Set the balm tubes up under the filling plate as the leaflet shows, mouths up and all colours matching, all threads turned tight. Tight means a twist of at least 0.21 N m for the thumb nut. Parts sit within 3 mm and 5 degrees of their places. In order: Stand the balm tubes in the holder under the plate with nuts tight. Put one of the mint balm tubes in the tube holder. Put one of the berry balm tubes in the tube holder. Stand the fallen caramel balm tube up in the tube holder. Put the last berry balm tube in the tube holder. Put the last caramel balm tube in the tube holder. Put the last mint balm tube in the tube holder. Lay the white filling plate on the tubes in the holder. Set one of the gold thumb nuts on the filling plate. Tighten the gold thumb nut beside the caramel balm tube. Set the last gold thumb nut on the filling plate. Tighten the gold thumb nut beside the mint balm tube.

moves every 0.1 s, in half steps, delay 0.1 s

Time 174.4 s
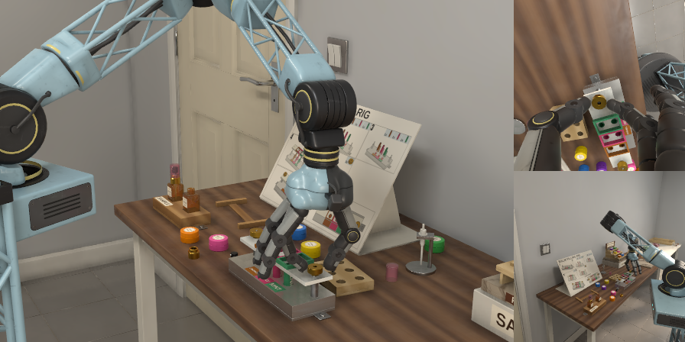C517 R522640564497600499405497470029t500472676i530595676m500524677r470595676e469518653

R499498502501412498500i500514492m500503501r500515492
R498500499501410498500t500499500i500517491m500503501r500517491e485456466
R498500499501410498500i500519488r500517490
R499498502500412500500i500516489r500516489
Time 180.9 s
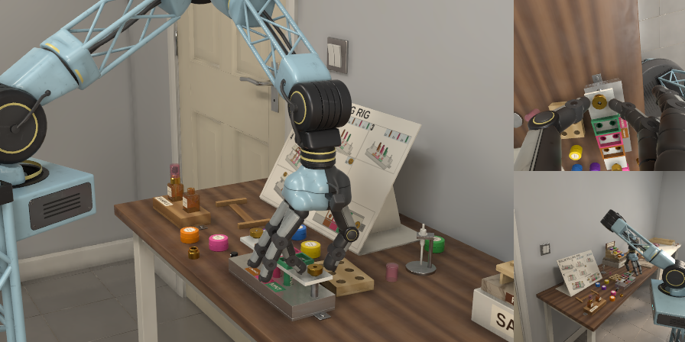C517 R522640565499600499408499462035t500470676i530606671m500528678r470606672e468516651

R500496500500410500500i500513490r500510492
R500500500498410499500i500509493r500506495e486464469
R500500500498412499500i500506495
R498498501499412502500r500506495
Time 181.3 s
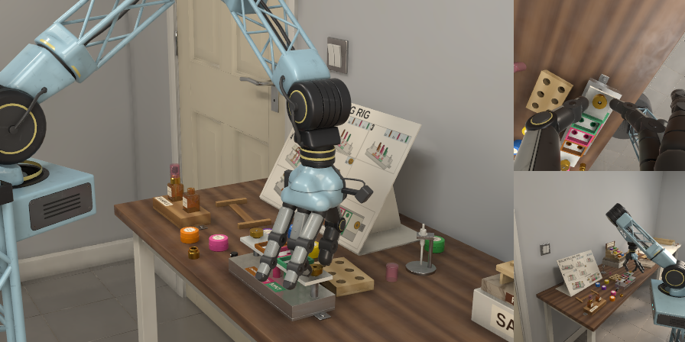C517 R522640564500600498452499412035t500470676i530623659m500528678r470614666e465507644

R498498499499410502500
R500500500500408500500i500501499e487462459
R500498500500408500500r500505496
R498498499500408500500r500505496
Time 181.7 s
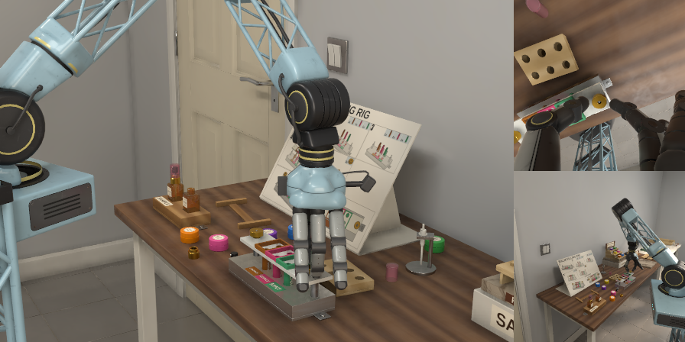C517 R522640565500600498519498402035t500470676i530624657m500528678r470616665e462498634

R498500499500406500500r500505496
R501500498500406500500r500505496e485470452
R501498498500404500500r500505495
R498498499500404500500
